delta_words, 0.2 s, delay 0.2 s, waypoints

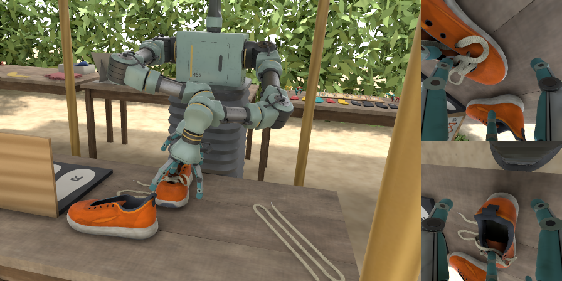R -90 455 1137, -29 96 2, 76 25 -61, 142, tips 0 -82 146, 71 41 146, -71 41 146. L -87 462 952, -28 96 4, 91 28 -29, 142, tips 0 82 147, 71 -41 147, -71 -41 147. Base. Camera 535, 1 32 95, 100 -5 0

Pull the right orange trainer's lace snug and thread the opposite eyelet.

R left 1 down 10 tipaway 0t500500500i500500500m500500500 L left 1 down 10 tipaway 0t500500500i500500500m500500500 B500500500
